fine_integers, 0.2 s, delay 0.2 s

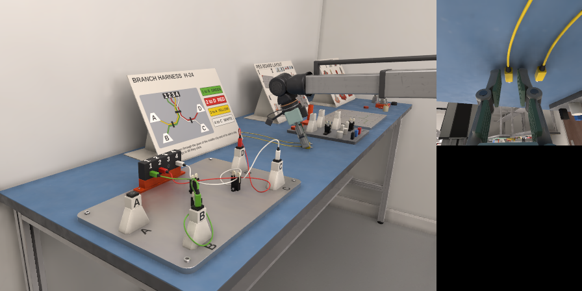R 836 -87 22, -40 -16 -90, 37 -93 0, 22. Base. Camera 391 1114 383, 54 -79 -29, -82 -57 2
83586,-8706,2219,29288,5573,-6682,2193,0,0,0

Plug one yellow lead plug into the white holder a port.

83584,-8687,2227,29291,5571,-6674,0,13,0,-3
